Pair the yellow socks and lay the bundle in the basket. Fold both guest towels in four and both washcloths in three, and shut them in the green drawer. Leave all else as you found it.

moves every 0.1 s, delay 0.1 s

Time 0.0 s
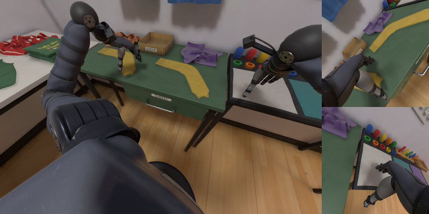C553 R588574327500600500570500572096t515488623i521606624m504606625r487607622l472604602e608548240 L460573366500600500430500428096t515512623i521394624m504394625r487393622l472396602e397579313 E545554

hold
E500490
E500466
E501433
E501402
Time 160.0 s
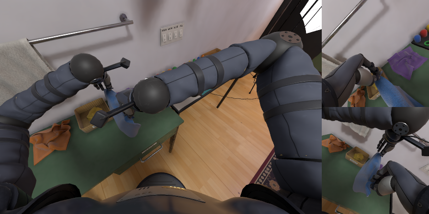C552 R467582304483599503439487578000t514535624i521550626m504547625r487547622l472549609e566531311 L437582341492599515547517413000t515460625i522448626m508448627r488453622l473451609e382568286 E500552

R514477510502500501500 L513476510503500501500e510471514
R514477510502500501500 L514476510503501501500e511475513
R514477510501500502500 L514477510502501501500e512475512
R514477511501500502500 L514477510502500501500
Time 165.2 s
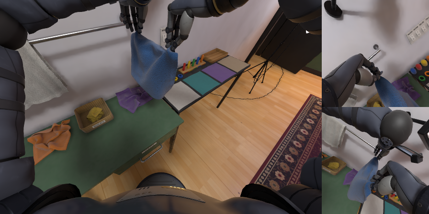C552 R505534333473595517441470575000t514535624i521550626m504547626r487547622l472549609e606526291 L475534371484594530544534417000t515460625i522448626m508448627r488453622l473451609e422513302 E500552

hold
hold
hold
hold
hold
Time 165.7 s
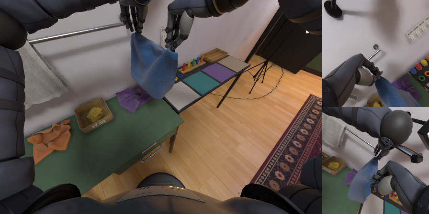C552 R505534333473595517441470575000t514535624i521550626m504547626r487547622l472549609e606526291 L475534371484594530544534417000t515460625i522448626m508448627r488453622l473451609e422513302 E500552

hold
hold
hold
hold
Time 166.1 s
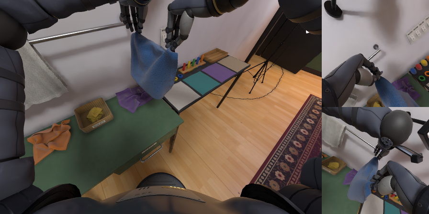C552 R505534333473595517441470575000t514535624i521550626m504547626r487547622l472549609e606526291 L475534371484594530544534417000t515460625i522448626m508448627r488453622l473451609e422513302 E500552

hold
Lm498493500r501493500l499494500
hold
Lm498493500r501493500l500494500
Lm498493499r500493500l500494500
Lm498493499r500493499l500493500
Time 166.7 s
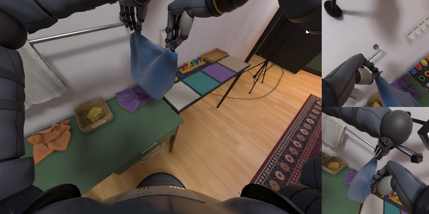C552 R505534333473595517441470575000t514535624i521550626m504547626r487547622l472549609e606526291 L475534371484594530544534417000t511445619i521454624m506436629r489446621l472446609e422513302 E500552

Lm498493499r500493499l500492500
Lm499496498r499492500l500491500
Lr499490501l501490500
Lr499491501l500490500
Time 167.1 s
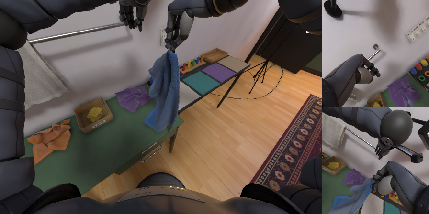C552 R505534333473595517441470575000t514535624i521550626m504547626r487547622l472549609e606526291 L475534371484594530544534417000t511438615i520456622m504428627r488438621l472436609e422513302 E500552

hold
hold
hold
hold
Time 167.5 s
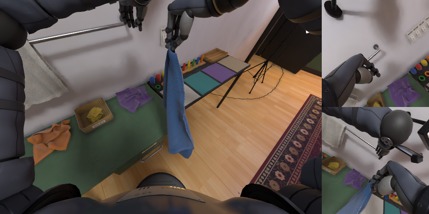C552 R505534333473595517441470575000t514535624i521550626m504547626r487547622l472549609e606526291 L475534371484594530544534417000t511438615i520457622m504429625r487429622l472427609e422513302 E500552

hold
hold
hold
hold
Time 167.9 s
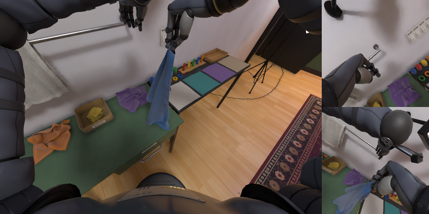C552 R505534333473595517441470575000t514535624i521550626m504547626r487547622l472549609e606526291 L475534371484594530544534417000t511437614i520457622m504429625r487429622l472427609e422513302 E500552

hold
hold
hold
hold
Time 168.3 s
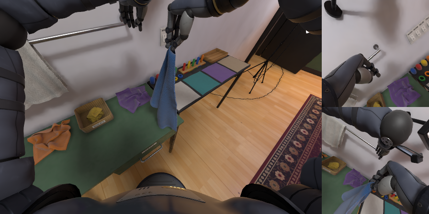C552 R505534333473595517441470575000t514535624i521550626m504547626r487547622l472549609e606526291 L475534371484594530544534417000t511437614i520457622m504429625r487429622l472427609e422513302 E500552

hold
hold
hold
hold
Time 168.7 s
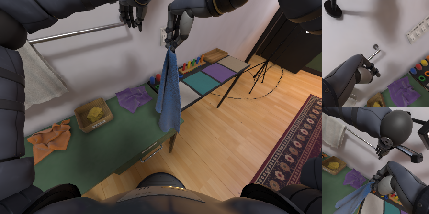C552 R505534333473595517441470575000t514535624i521550626m504547626r487547622l472549609e606526291 L475534371484594530544534417000t511437614i520457622m504429625r487429622l472427609e422513302 E500552

hold
hold
hold
hold
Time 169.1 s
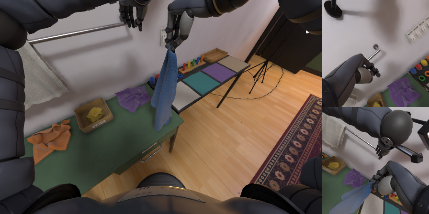C552 R505534333473595517441470575000t514535624i521550626m504547626r487547622l472549609e606526291 L475534371484594530544534417000t511437614i520457622m504429625r487429622l472427609e422513302 E500552

hold
hold
hold
hold
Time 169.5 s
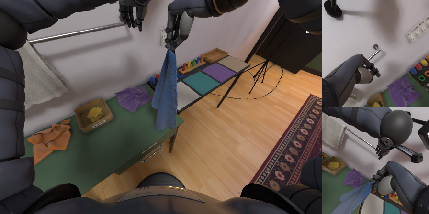C552 R505534333473595517441470575000t514535624i521550626m504547626r487547622l472549609e606526291 L475534371484594530544534417000t511437614i520457622m504429625r487429622l472427609e422513302 E500552

hold
hold
hold
hold
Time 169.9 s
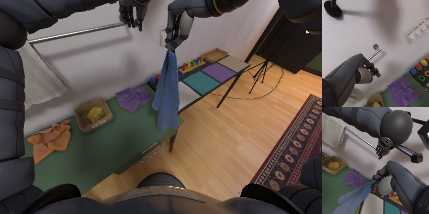C552 R505534333473595517441470575000t514535624i521550626m504547626r487547622l472549609e606526291 L475534371484594530544534417000t511437614i520457622m504429625r487429622l472427609e422513302 E500552

hold
hold
hold
hold
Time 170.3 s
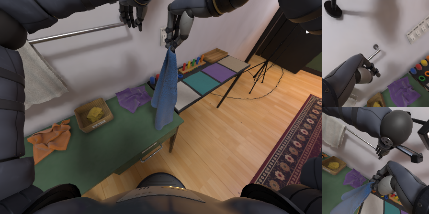C552 R505534333473595517441470575000t514535624i521550626m504547626r487547622l472549609e606526291 L475534371484594530544534417000t511437614i520457622m504429625r487429622l472427609e422513302 E500552

hold
hold
hold
hold
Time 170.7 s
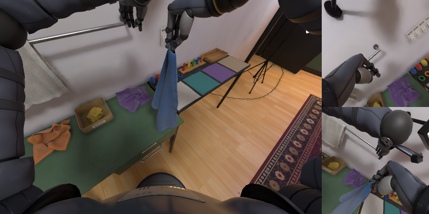C552 R505534333473595517441470575000t514535624i521550626m504547626r487547622l472549609e606526291 L475534371484594530544534417000t511437614i520457622m504429625r487429622l472427609e422513302 E500552

hold
hold
hold
hold
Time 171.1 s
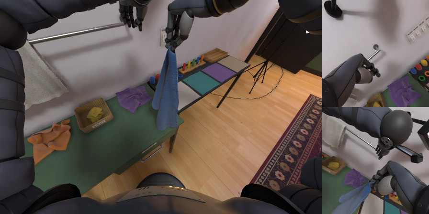C552 R505534333473595517441470575000t514535624i521550626m504547626r487547622l472549609e606526291 L475534371484594530544534417000t511437614i520457622m504429625r487429622l472427609e422513302 E500552

hold
hold
hold
hold
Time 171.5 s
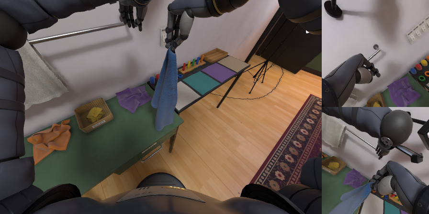C552 R505534333473595517441470575000t514535624i521550626m504547626r487547622l472549609e606526291 L475534371484594530544534417000t511437614i520457622m504429625r487429622l472427609e422513302 E500552

hold
hold
hold
hold
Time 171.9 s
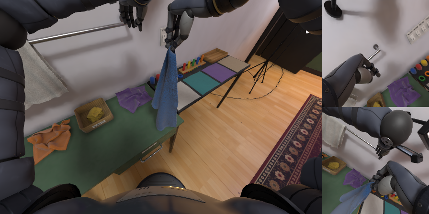C552 R505534333473595517441470575000t514535624i521550626m504547626r487547622l472549609e606526291 L475534371484594530544534417000t511437614i520457622m504429625r487429622l472427609e422513302 E500552

hold
hold
hold
hold
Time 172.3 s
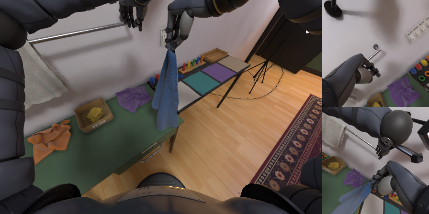C552 R505534333473595517441470575000t514535624i521550626m504547626r487547622l472549609e606526291 L475534371484594530544534417000t511437614i520457622m504429625r487429622l472427609e422513302 E500552

hold
hold
hold
hold
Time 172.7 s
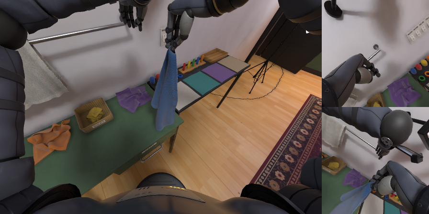C552 R505534333473595517441470575000t514535624i521550626m504547626r487547622l472549609e606526291 L475534371484594530544534417000t511437614i520457622m504429625r487429622l472427609e422513302 E500552

hold
hold
hold
hold
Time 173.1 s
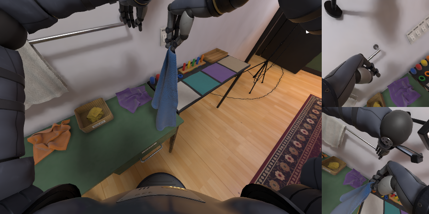C552 R505534333473595517441470575000t514535624i521550626m504547626r487547622l472549609e606526291 L475534371484594530544534417000t511437614i520457622m504429625r487429622l472427609e422513302 E500552

hold
hold
hold
hold
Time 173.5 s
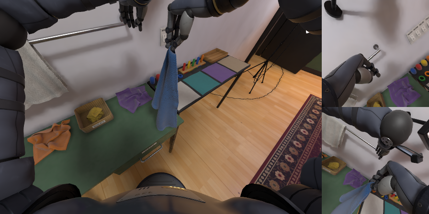C552 R505534333473595517441470575000t514535624i521550626m504547626r487547622l472549609e606526291 L475534371484594530544534417000t511437614i520457622m504429625r487429622l472427609e422513302 E500552

hold
hold
hold
hold
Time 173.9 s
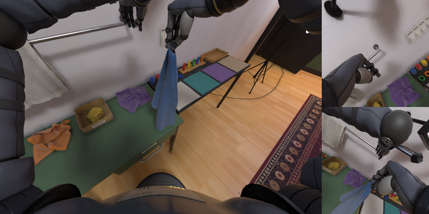C552 R505534333473595517441470575000t514535624i521550626m504547626r487547622l472549609e606526291 L475534371484594530544534417000t511437614i520457622m504429625r487429622l472427609e422513302 E500552

hold
hold
hold
hold
hold
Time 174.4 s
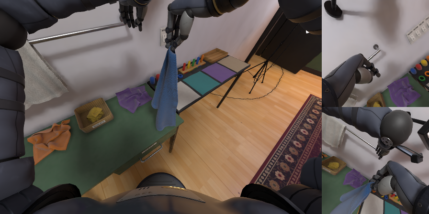C552 R505534333473595517441470575000t514535624i521550626m504547626r487547622l472549609e606526291 L475534371484594530544534417000t511437614i520457622m504429625r487429622l472427609e422513302 E500552

hold
hold
hold
R500499499500501500500 L499500500t508494496i499507496m500506500r500505500l500505500
L497501499500501500500t501530510i502480503m500504500r500504500l500504500
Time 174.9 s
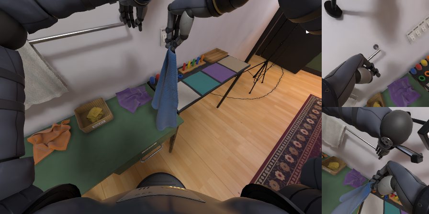C552 R505534333473595517441470575000t514535624i521550626m504547626r487547622l472549609e606526291 L475534371484594530544534417000t511437614i520457622m504429625r487429622l472427609e422513302 E500552

R501499499501502500500 L494502498500502500500t500536511i502474503m500498500r500497500l500498500
R501498498501504500500 L492503498500503500500t500533509i503472503r500495500
R501497497500506500500 L489505498500504500500t503523504i500484501
R501496496500507500500 L486506497500505500500t503511501
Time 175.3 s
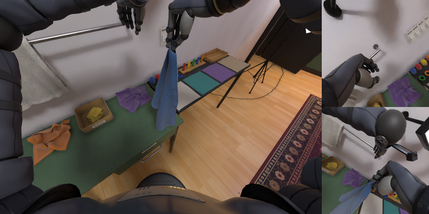C552 R505534333474595519445469577000t514535624i521550626m504547626r487547622l472549609e606524291 L473535370485594531541534416026t511471625i523431625m504428626r487428622l472426609e416514301 E500552

R501496496500508500500 L484508496500507500500t503506500
R502496496500510499500 L482509496500508500500
R502496495500511499500e496486496 L480509495500508500500t501501499i499500501e471507489
R502496495500511500500i497478489 L479510494500508500500t501500499i499500500
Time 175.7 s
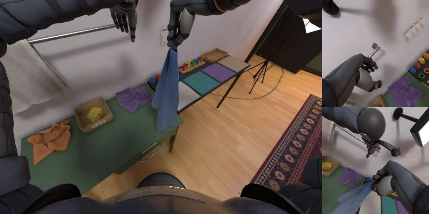C552 R506532331477595522454469583000t514535624i521550626m504547626r487547622l472549609e605521290 L466539369488594532533534412036t514479625i522428625m504428626r487427622l472426609e407517299 E500552

R502496495500511500500 L480510492500508500500i499500500
R501497495500510499500i497478489 L482511492500508500500
R501497496500510499500t506535483m501489494 L483512491499508500500
R501498497501509499500 L483512489499507500500
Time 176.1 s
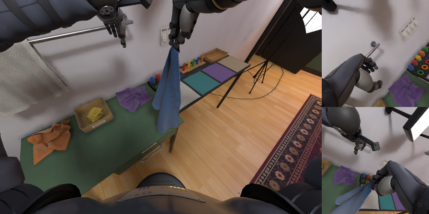C552 R507531330481595526469469590000t514535624i522550625m504547626r487547622l472549609e602515289 L458543366492594534522535409036t515479624i521428625m504428626r487427622l472426609e395522293 E500552

R501498497501507500500 L483512488499504500500
R501499497500506500500 L484512488498503499500
R501499497499505500500m498489494 L485513488497502499500
R501499497500505500500 L485514488497502500500
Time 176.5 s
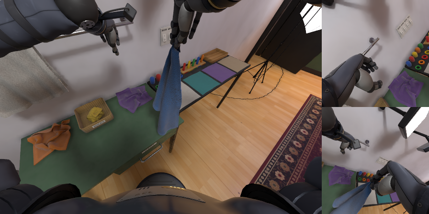C552 R508530328485595528479469593000t514535624i522550625m507548626r487547622l472549609e600512289 L451549361495594532515533407036t515479624i521428625m504428626r487427622l472426609e385527287 E500552

R500499497500505500500 L485514488498502500500e484506484
R499499496500505500500 L484514488498502500500
R499499495500505500500 L484514488497502500500
R500499496500505499500 L484515487497502500500
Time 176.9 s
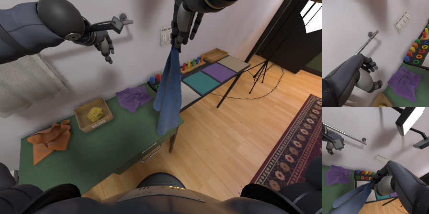C552 R508530327486595529487469594000t514535624i522550626m505548626r487547622l472549609e597509289 L444555355496595529512530405036t515479624i521428625m504428626r487427622l472426609e378530280 E500552

R500499497500505499500 L484515487498502500500
R499499496500505500500 L484515488498502500500
R498499496500505500500 L483516488498502500500
R498499496500505500500 L484516487497502500500
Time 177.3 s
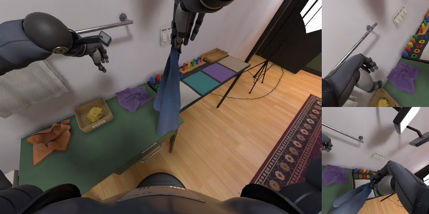C552 R508529325489595530494469595000t514535624i522550625m505548626r487547622l472549609e594506289 L437562349497596526509526404036t515479624i521428625m504428626r487427622l472426609e371535272 E500552

R498499496500505500500 L484516487497502499500
R499499496500505500500 L484517487498503499500
R498499496500505500500 L483517487498502500500
R497499496500505500500e492491498 L483517487498502500500
